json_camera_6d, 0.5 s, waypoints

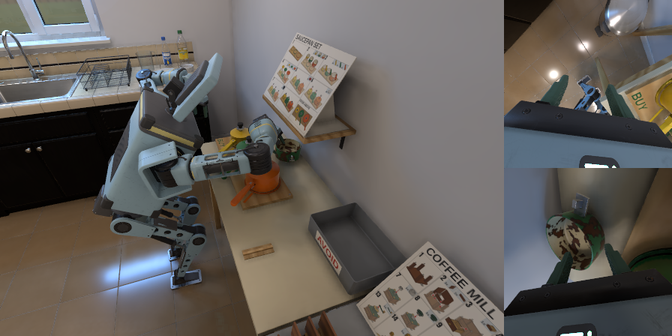R 140 -112 1364, 44 46 77, -65 75 -8, 60. L -320 -337 1602, 0 79 62, 87 31 -39, 70. Base. Camera 1602, -1 -79 -62
{"right": {"position": [0.140, -0.112, 1.364], "rotation": [0.618, 0.469, -0.631, -0.652, 0.754, -0.078], "gripper": 0.060}, "left": {"position": [-0.320, -0.337, 1.602], "rotation": [0.501, -0.533, 0.682, 0.865, 0.310, -0.394], "gripper": 0.070}, "base": [0.000, 0.000, 0.000]}

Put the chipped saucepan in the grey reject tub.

{"right": {"position": [0.151, -0.109, 1.375], "rotation": [0.618, 0.474, -0.628, -0.652, 0.755, -0.072], "gripper": 0.060}, "left": {"position": [-0.320, -0.337, 1.602], "rotation": [0.501, -0.533, 0.682, 0.866, 0.309, -0.394], "gripper": 0.070}, "base": [0.000, 0.000, 0.000]}
